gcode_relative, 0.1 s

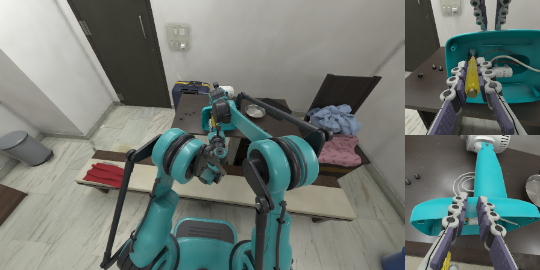R 769 -22 213, 72 -4 -70, -4 -100 2, 17. L 661 0 161, 98 17 -11, 18 -97 18, 14. Camera 50 6 766, 64 6 -77, 9 -100 0

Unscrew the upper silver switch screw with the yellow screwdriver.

T1 G91 G1 X0.0 Y0.0 Z0.0 A0.0 B0.0 C0.0 S17.1
T2 G91 G1 X-0.2 Y0.5 Z-0.6 A-10.2 B-1.8 C1.1 S0.0
